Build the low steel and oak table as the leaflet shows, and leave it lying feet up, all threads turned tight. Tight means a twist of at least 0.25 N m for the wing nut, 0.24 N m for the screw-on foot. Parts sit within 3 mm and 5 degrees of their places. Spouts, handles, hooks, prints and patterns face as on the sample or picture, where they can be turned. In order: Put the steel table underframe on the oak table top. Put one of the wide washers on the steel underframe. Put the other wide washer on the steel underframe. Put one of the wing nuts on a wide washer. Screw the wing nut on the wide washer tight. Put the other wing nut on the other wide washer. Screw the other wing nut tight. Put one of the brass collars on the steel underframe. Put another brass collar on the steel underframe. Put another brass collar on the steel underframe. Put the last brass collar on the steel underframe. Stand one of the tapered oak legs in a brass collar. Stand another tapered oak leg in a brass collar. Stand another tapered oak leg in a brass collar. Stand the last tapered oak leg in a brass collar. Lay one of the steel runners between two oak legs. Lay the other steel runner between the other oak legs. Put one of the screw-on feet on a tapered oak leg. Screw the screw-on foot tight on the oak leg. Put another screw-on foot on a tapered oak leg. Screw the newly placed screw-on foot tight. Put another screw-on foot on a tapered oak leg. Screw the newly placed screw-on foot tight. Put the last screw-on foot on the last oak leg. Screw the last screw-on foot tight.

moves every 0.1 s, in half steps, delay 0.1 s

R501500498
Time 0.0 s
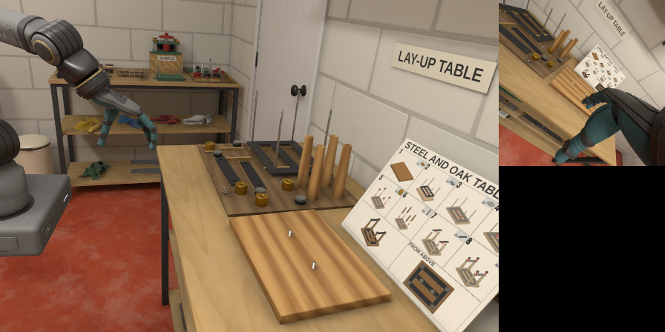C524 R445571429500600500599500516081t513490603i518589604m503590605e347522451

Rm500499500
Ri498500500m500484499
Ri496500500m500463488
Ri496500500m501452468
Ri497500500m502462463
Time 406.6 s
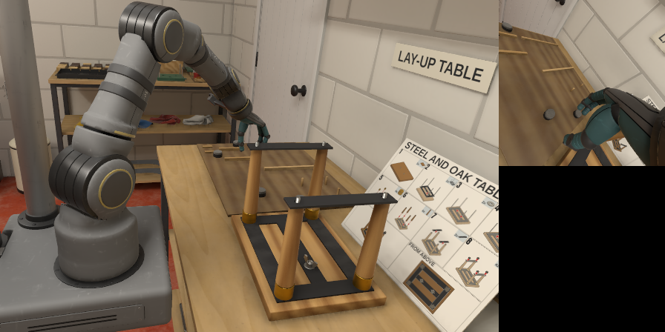C524 R512599503501600501587499549047t513510604i520570605m506569605e463519422

R546632551500532497500
R544624545500528497500
R540612539501526498500
R534590528501520498500
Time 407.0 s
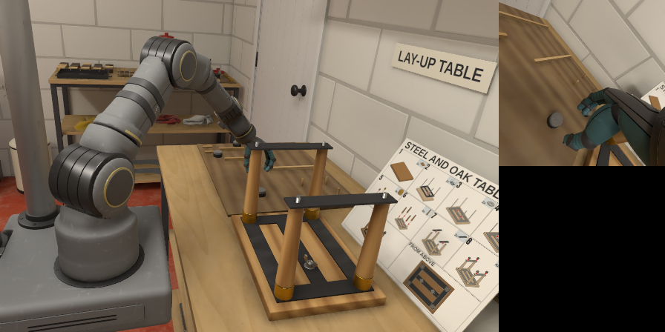C524 R519619511502600501594498534047t513510604i520570605m506569605e466534437

R524566521501514498500
R515538513501508498500
R509518505
hold
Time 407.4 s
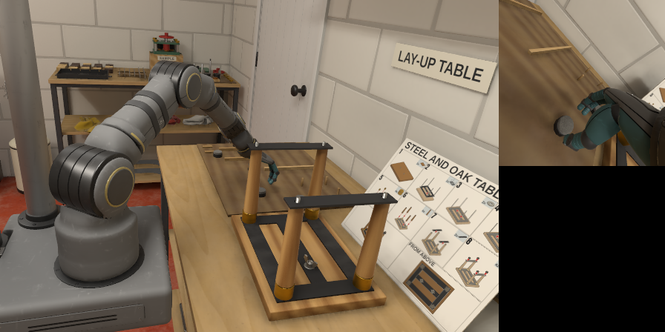C524 R522628514503600501596497528047t513510604i520570605m506569605e468542442

hold
hold
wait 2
R500516500
R500532500
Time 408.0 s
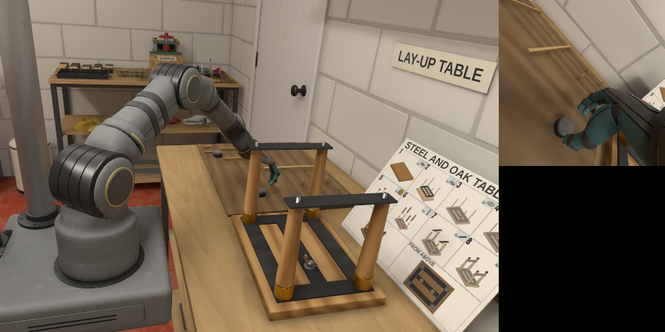C524 R522628514503600501596497528047t513510604i520570605m506569605e468543442

R499546502
R500546500
R500532500
hold
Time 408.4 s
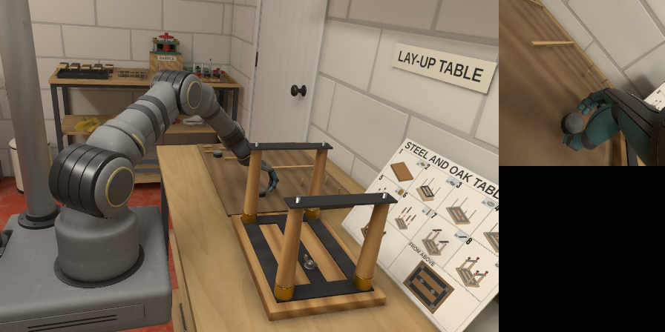C524 R522635515503600501596497528047t513510604i520570605m506569605e468547444

hold
Rt500503500i500497500m499497500
Rt500505500i500495500m499495500
hold
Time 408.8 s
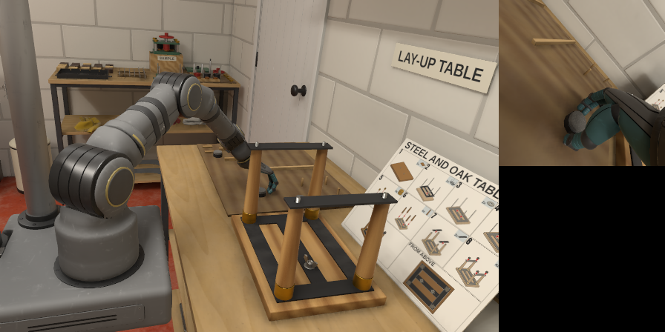C524 R522636515503600501596497528043t513512604i520567605m505567605e468548444

Rt500504500i500495500m500495500
Rt500504500i500495500m500495500
Rt500504500i500495500m500495500
Rt500504500i500495500m500495500
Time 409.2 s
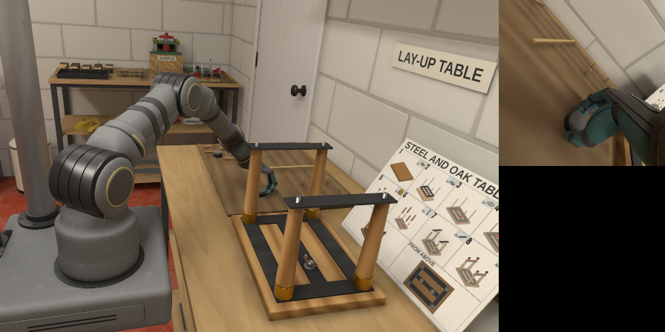C524 R522636515503600501596497528033t513516604i520562605m505561605e468548444

Rt500501500i500495500m500495500
Rt500503499i500498499m500498499
Rt501512498i500495499m500496498
Rt501521495i499493498m500493497
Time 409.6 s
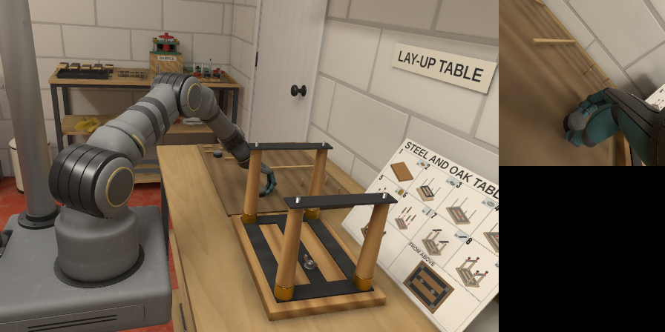C524 R522636515503600501596497528030t513516604i520559605m505559605e468548444

Rt501521495i499491498m500492497
Rt501521494i499489497m500490497
hold
hold
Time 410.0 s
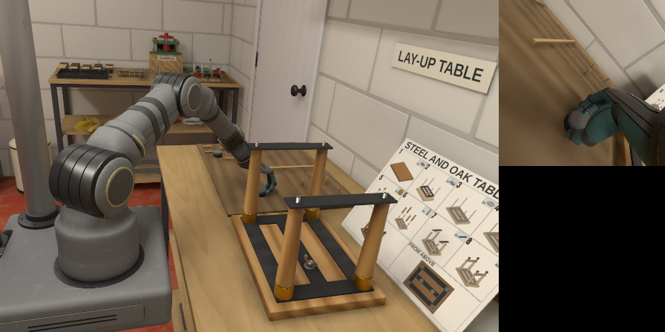C524 R522636515503600501596497528028t513519604i520559605m505559605e468548444

R501482498
R501460498
R500432497500498500500
R500408497500494500500
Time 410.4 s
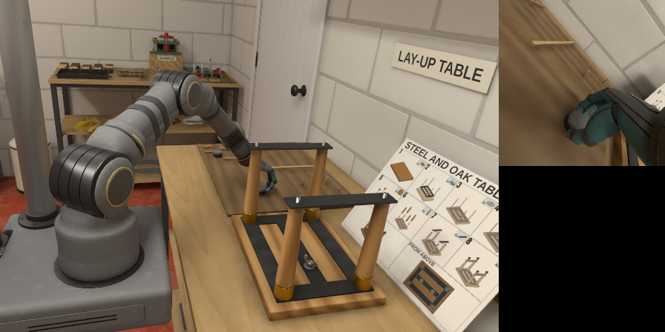C524 R522631515503600501596497528028t513519604i520559605m505559605e467545443

R498384496500490500500
R500364494500488500500
R499352492499486502500
R499348492499486502500
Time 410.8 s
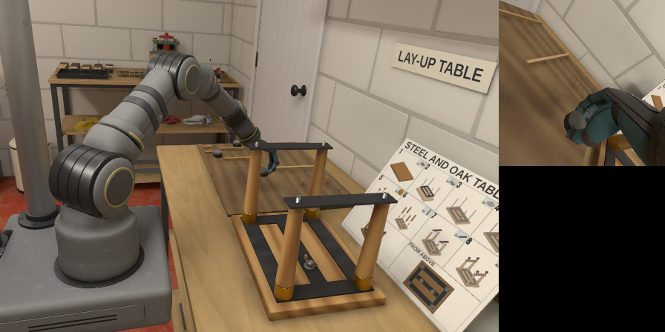C524 R522612514503600501594497534028t513519604i520559605m505559605e467534436

R507350480499484502500t503520495
R513354466500480500500
R525364443500478500500
R536378420500476500500
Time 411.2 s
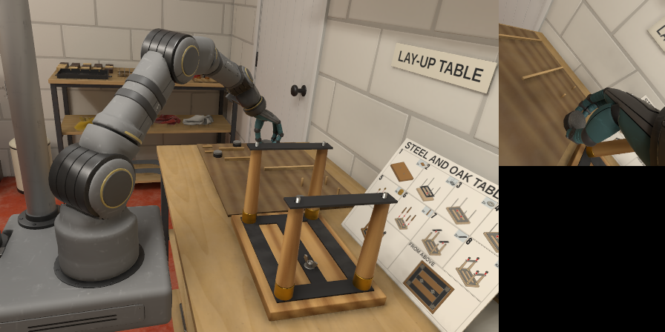C524 R523589510503600501590497543028t514518605i520559605m505558605e467524427

R547398401500474500500
R554414386500472500500
R559430377500472500500
R564442371500474500500
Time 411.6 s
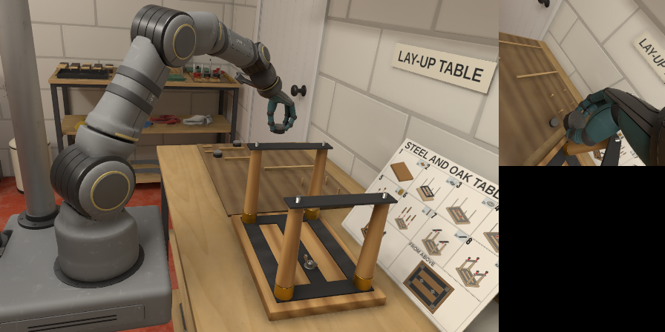C524 R531575494502600502583497555028t514518605i520559605m505558605e467515412

R567454368500474500500
R568462366500474500500
R568470364500474500500
R569476362500474500500
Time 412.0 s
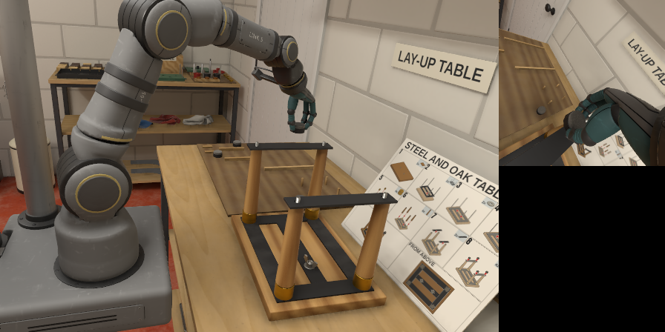C524 R541568474502600502575497566028t514518605i520559605m505558605e466511400

R569480362500474500500
R571482363500474500500
R571484363500474500500
R571486363500474500500
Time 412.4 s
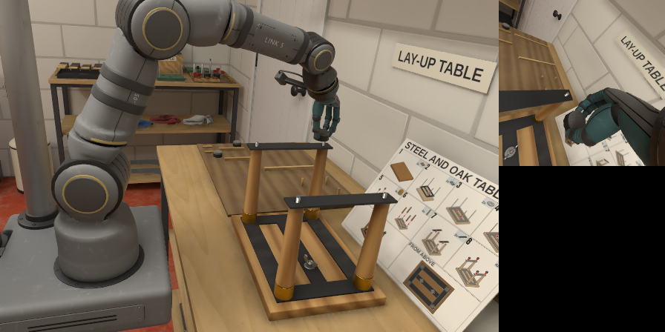C524 R552565452501600503565497576028t514518605i520559605m505558605e468510392

R570488361498474499500
R570490361498472499500
R570492361500472500500
R569496365500472500500
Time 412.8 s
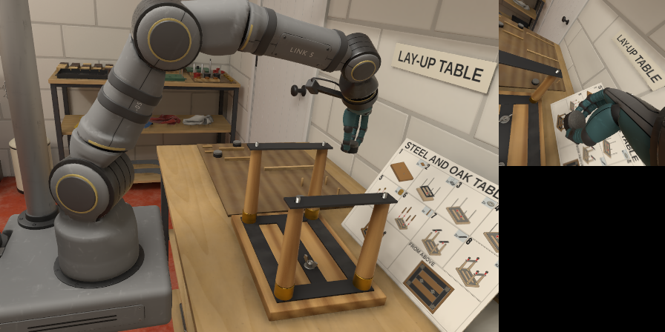C524 R563564431501600502553497585028t514518605i520559605m505558605e476514386

R566502372500472500500
R558508387500472500500
R541516420500476500500
R526524454500480500500t501521494
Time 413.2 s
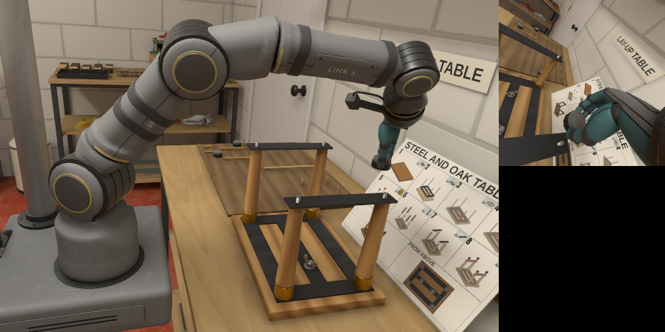C524 R573564413501600503540497592028t514518605i520559605m505558605e487522379

R511520481
hold
hold
hold
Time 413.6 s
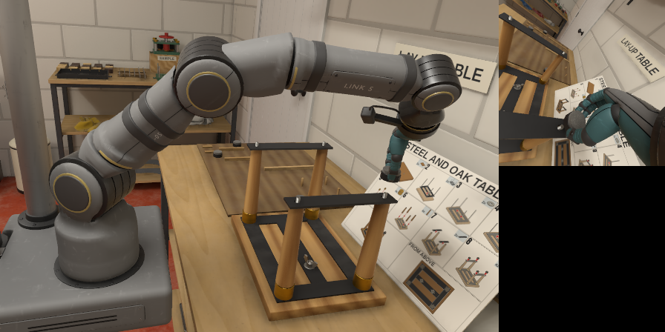C524 R574567411501600503535497594028t514518605i520559605m505558605e490524378

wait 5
R499500502
hold
hold
hold
hold
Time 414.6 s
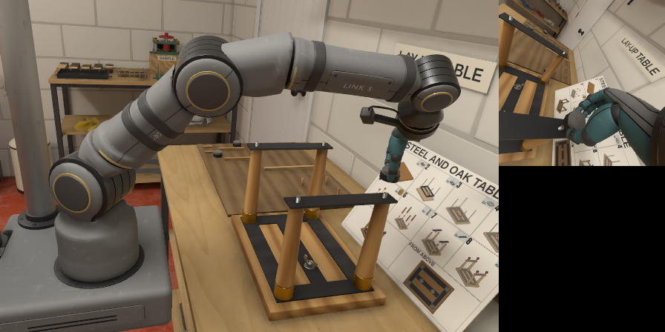C524 R574567411501600503535497594028t514518605i520559605m505558605e489524378

R502516501
R502530501
R502540501
R502540501
R502534501
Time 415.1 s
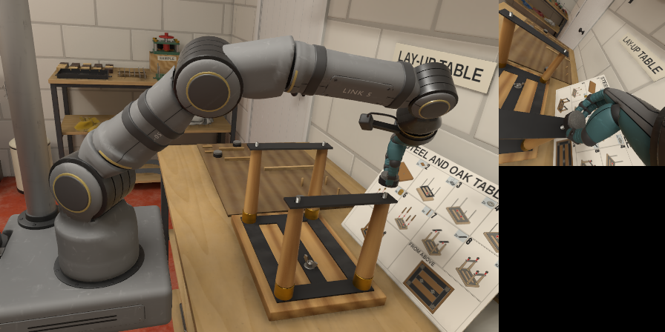C524 R574571411501600503535497594028t514518605i520559605m505558605e490525378

R500530500
hold
hold
hold
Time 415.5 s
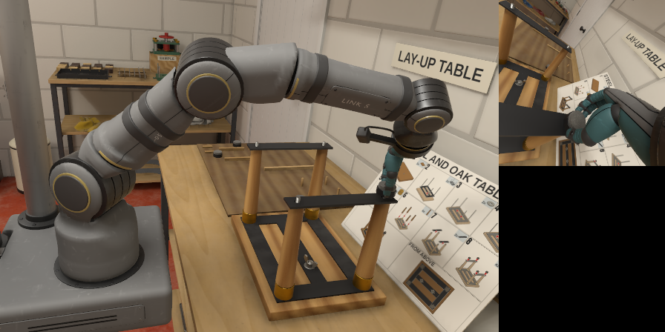C524 R574576411501600503535497594028t514518605i520559605m505558605e490525377

hold
R500502500500516500500t500519495i498490498m500492498
R500502500500536500500t500517495i498491498m500493498
R500502500499574502500t500516496i498492498m500494498
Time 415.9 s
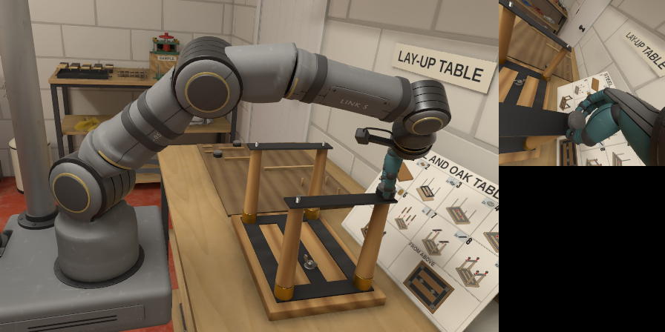C524 R574576411501600503541497591028t513518604i520559605m506558605e488523378

R500502500499608502500t501515496
R498502499497630500500
R500502497497638500500t502518495m500493498
R500502497500638500500t503520494i499491498m500492497
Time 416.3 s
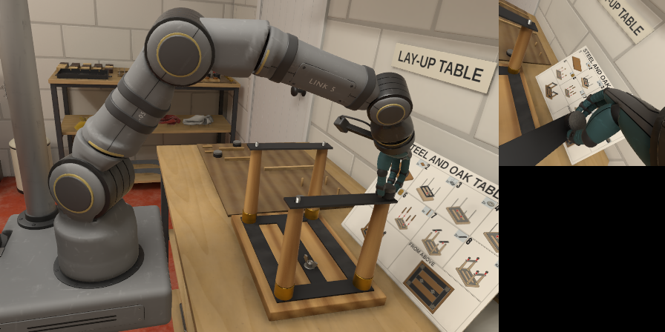C524 R574576411500600500586500551028t512518604i520559605m506559605e477514386

R500502500501636498500t504522494i499489498m500490497
R500502500501638498500t504523493i499488497
R502502501498644499500m499489497
R503502500498650499500
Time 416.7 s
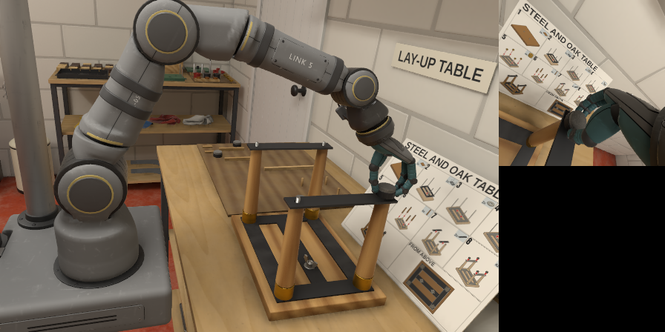C524 R573576411499600501598501480028t512519604i520559605m506559605e473513397

R503500500496654499500t503521494
R503500500496652499500
R503500500496648499500t503520495i498490498m500492498
R502502501497628500500t502512498i499495499m500496499
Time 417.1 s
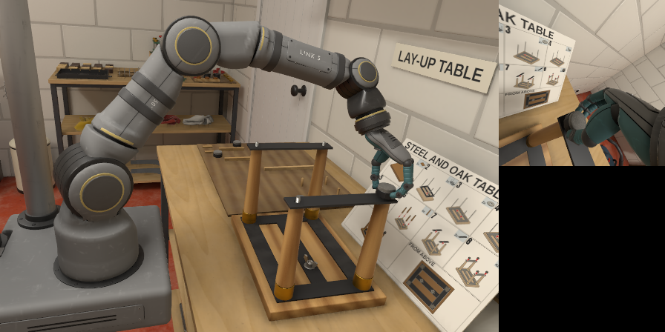C524 R574576411500600501553501415028t512517604i520558605m505557605e482523410

R500502503497586500500t501503500i501500500m500499500
R500502503499540502500t501500500i501502500m500501500
R499502502499504502500t502500500i500502500m500502500
R500502500500470500500t502499500i500503500m500502500
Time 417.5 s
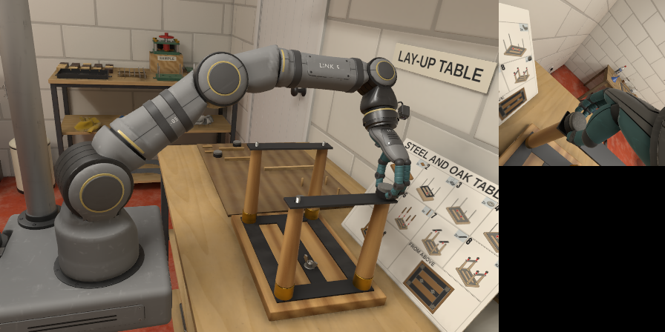C524 R574576411500600500520500402031t510516605i520560605m505560605e491533414

R500502500500430500500t502498500i500503500m500502500
R501500498500394500500t502495500i500506500m500506500
R498500499500372500500t501496500i500504500
R497500500500362500500t501498500
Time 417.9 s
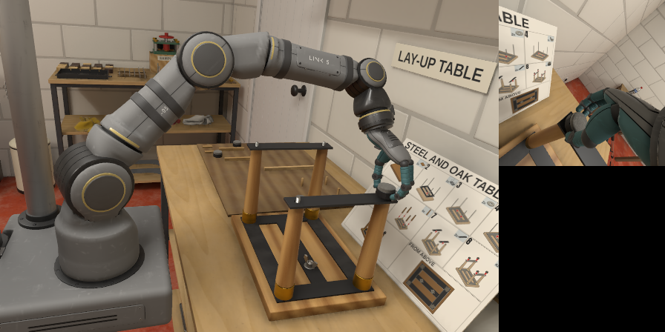C524 R574577411500600500562500421040t513512605i520565605m505565605e481521409

R497500500500358500500
R499500502501358498500t500501500
R500498500501360498500
R501496498500362497500
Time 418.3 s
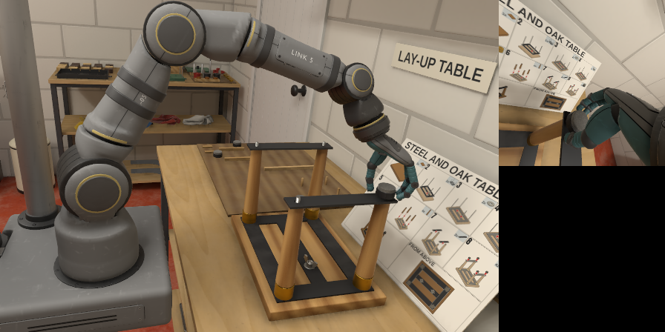C524 R573577412498600500599502486041t513512605i520565605m505566605e473513397

R504496495501362496500
R505494497503360497500
R505494497504356498500
R506494500506356500500t500504500i500496500m500496500
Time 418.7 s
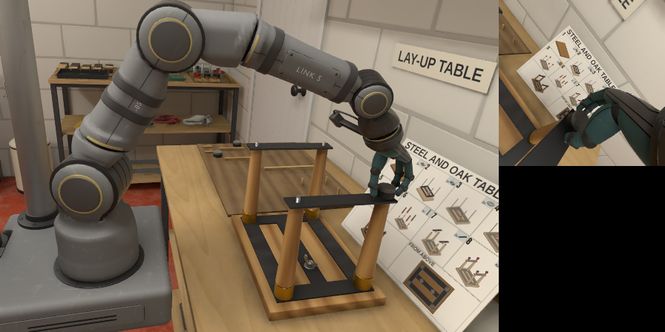C524 R573577411499600497582502557041t513513605i520565605m505566605e478515386

R503494500506354500500t500505500i500495500m500495500
R503496497507368501500t500505500m500495500
R501498496506410500500t500501500i500496500m500495500
R501500496504466501500t499505499i499499500m500498499
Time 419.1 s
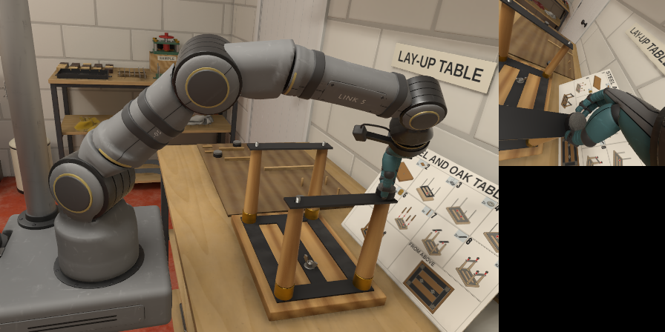C524 R574576412500600499525501597033t514515605i520560605m505561605e492527379

R500500497503536500500t499515497i499495499m500495498
R498500499502590501500t501524494i499490498m500491497
R498500499500626500500t502523493m500491497
R500500500500640500500t503525492i499488497m500490496
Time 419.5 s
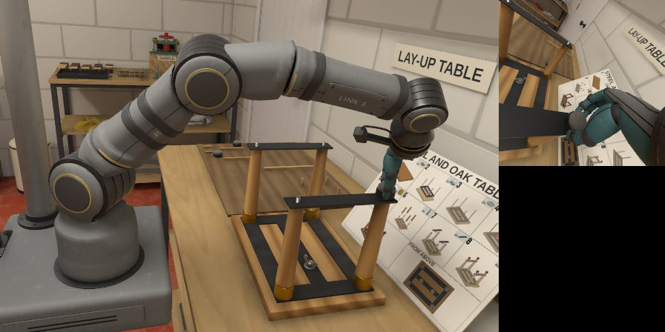C524 R574577411500600499554501584028t512518604i520559605m505559604e485520380

R498500499500642500500t504527491i498488497m500489496
R500500500501640498500t505526491
R500500500501636498500t505524492m500490497
R500500500501636498500t505521494i498489497m500491497
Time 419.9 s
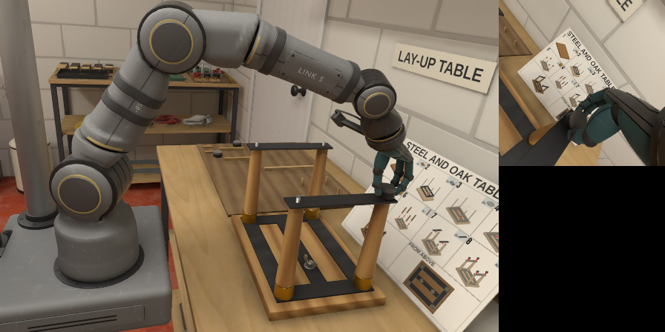C524 R574577411498600499597502525028t513519604i520560605m505559604e474513390

R502500501500638497500t504519494i498490497m500492497
R502500501498644496500t503518495
R503498503495648496500t503517496i499490498m499493498
R504498501495650496500t503519495m499492498
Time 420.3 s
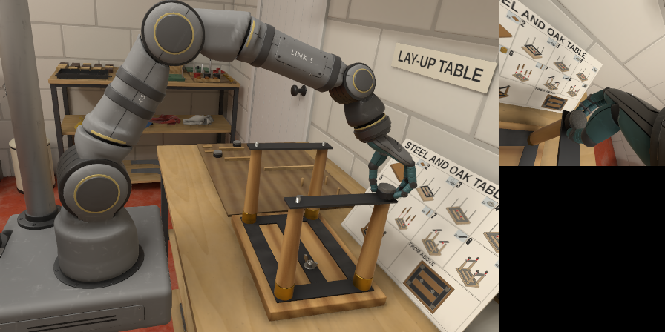C524 R573577411498600501588502452028t513519604i520560605m505559604e475515403

R504498501495648496500t503521494i499489498
R504498501497646497500t503519495i499491498m500493498
R502500501496612499500t502509498i500497499m500498499
Rt501500500i500501500m500501500
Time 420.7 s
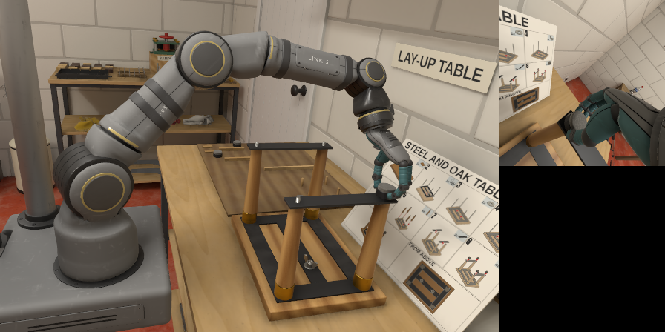C524 R574577411500600501531501405029t512517604i520559605m504559604e488529413

R500500500497522500500t502499500i500502500m500501500
R500500500500494500500t502499500i500502500m500501500
R500500500500456500500t502499500i500503500m500502500
R500500500500416500500t501497500i500504500m500504500
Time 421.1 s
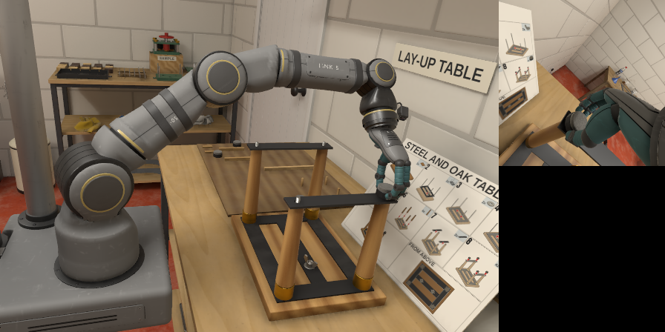C524 R574577411500600500527500404033t513515604i520561605m504561605e489531414

R498498499500384500500t500496500m500505500
R498500499500366500500m500502500
R497500500500358500500i500501500m501501500
R497500500501356498500t499500500i500501500m501501500
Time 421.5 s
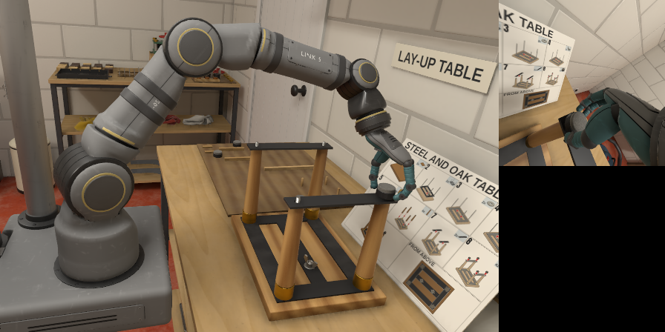C524 R574577411499600500580501440040t513512604i520564605m504564605e477517406

R499498502501358498500t500501500
R501496498500362497500
R503496497500362497500i500501500
R504496495503362497500
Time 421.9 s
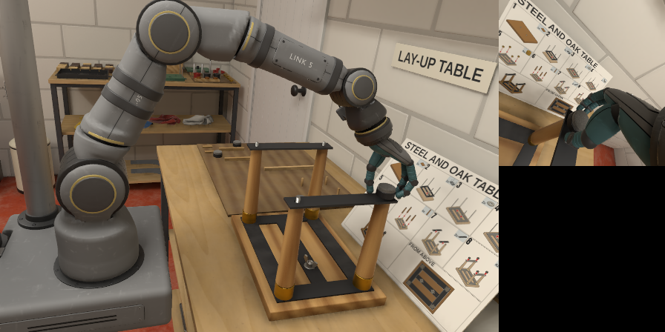C524 R573577412498600499599502512040t513512604i520565605m505565605e473512393

R505496497504358498500
R506494500505356497500t500501500
R506494500507354498500t500505500i500495500m500496500
R504494498506356500500
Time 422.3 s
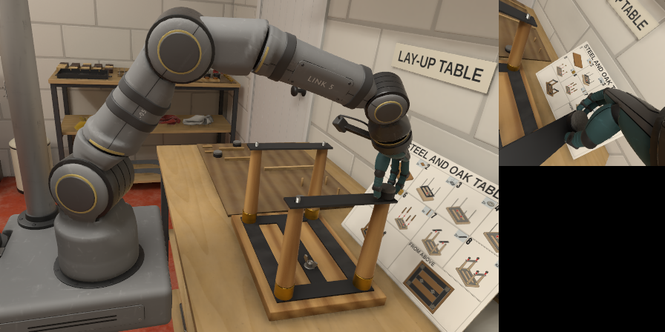C524 R574577412500600498564502577039t513514604i520565605m505565605e483518382

R501496496506382500500t500505500
R500500494504426501500t499499500i500496500m500496500
R500500494504464501500i500496501m500496501
Rt498502499i500501500m500501500
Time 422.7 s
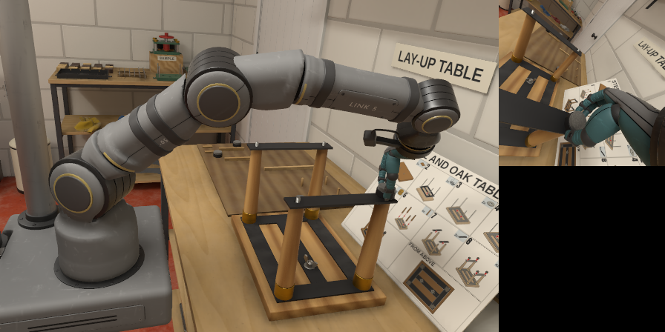C524 R574577411501600500518500598033t513515605i520560605m505560605e494529379

Rt501515497i499495499m500496499
Rt502526493i499489497m500491496
Rt503531490i498484496m500486495
R500500500t503528490i498484495
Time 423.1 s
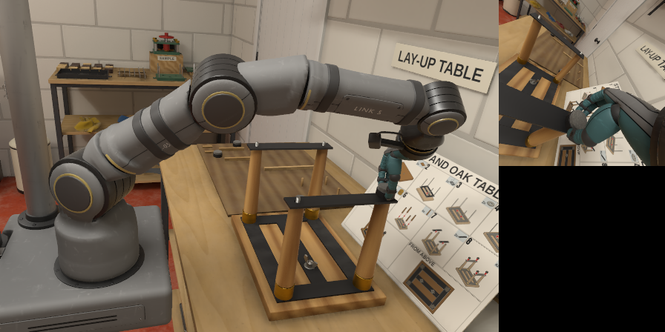C524 R574577411500600500516500599027t512520604i520560605m505560605e495530379

R499500502500504500500t503529489i498482495m499485495
R499500502500532500500t503528490i498483495m499486495
R499500502500574500500t503526491i498485496m499487496
R500500500499612502500t504523493i498488497m500489497
R500502500500634500500t503519495i499490498m500492498
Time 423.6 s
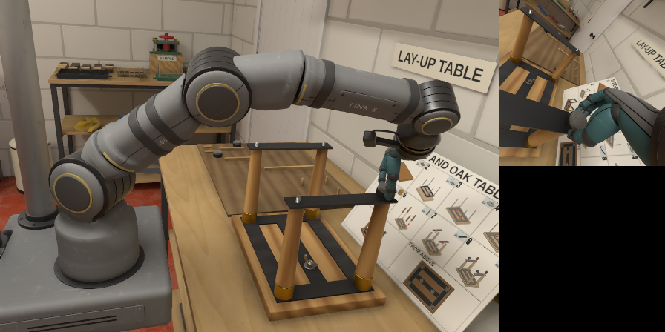C524 R574577411500600500537500593027t511519604i520559605m505559605e488522380

R500502500500642500500t503516496i499492498m500494498
R500502500500640497500t503513497i499493498m500495498
R500502500501638498500t503510498i499495499m500497499
R500502500501636498500t503511498i499494499m500495499
